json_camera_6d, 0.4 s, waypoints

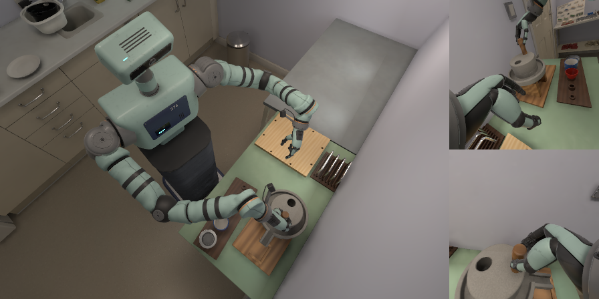R 215 241 784, 48 6 88, 55 76 -35, 23, tips 13 18 105, 17 54 106, 3 53 105. L 259 4 940, -37 48 80, -20 -88 44, 34, tips 13 -7 104, 13 -71 105, 6 -36 62. Base. Camera 1876, -4 -44 -90
{"right": {"position": [0.215, 0.241, 0.784], "rotation": [0.688, -0.646, -0.330, 0.547, 0.761, -0.349], "gripper": 0.023, "thumb": [0.013, 0.018, 0.105], "index": [0.017, 0.054, 0.106], "middle": [0.003, 0.053, 0.105]}, "left": {"position": [0.259, 0.004, 0.940], "rotation": [-0.910, -0.003, -0.415, -0.197, -0.877, 0.438], "gripper": 0.034, "thumb": [0.013, -0.007, 0.104], "index": [0.013, -0.071, 0.105], "middle": [0.006, -0.036, 0.062]}, "base": [0.000, 0.000, 0.000]}

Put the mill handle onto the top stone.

{"right": {"position": [0.215, 0.242, 0.785], "rotation": [0.689, -0.646, -0.330, 0.547, 0.761, -0.348], "gripper": 0.033, "thumb": [0.013, 0.013, 0.105], "index": [0.017, 0.062, 0.106], "middle": [0.003, 0.060, 0.105]}, "left": {"position": [0.259, 0.004, 0.940], "rotation": [-0.910, -0.003, -0.415, -0.197, -0.877, 0.438], "gripper": 0.034, "thumb": [0.013, -0.007, 0.104], "index": [0.013, -0.071, 0.105], "middle": [0.006, -0.036, 0.062]}, "base": [0.000, 0.000, 0.000]}
